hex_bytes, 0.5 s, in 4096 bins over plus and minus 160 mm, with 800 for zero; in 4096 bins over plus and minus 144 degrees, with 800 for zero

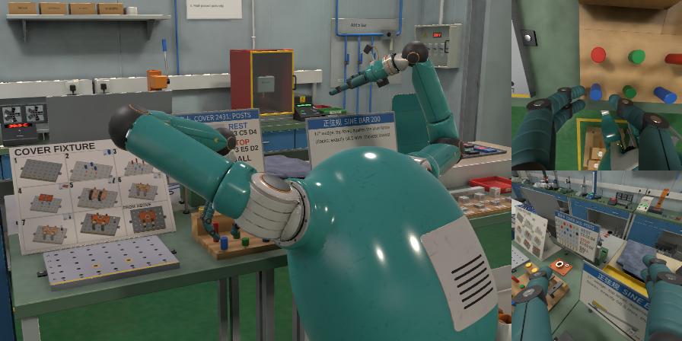R 264 144 1712, -77 42 49, 49 -11 86, 126, tips 0 -75 146, 12 74 147, -12 74 147. L -87 481 1376, 0 100 0, 91 0 42, 34, tips 0 26 145, 12 -25 147, -12 -25 147. Base. Camera 547, 0 23 97, 100 1 0

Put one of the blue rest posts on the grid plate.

80080080080080080000080080080080080080080080080080E7FF8F0800800800C678007F37FB8008047FB8008047FB800800800
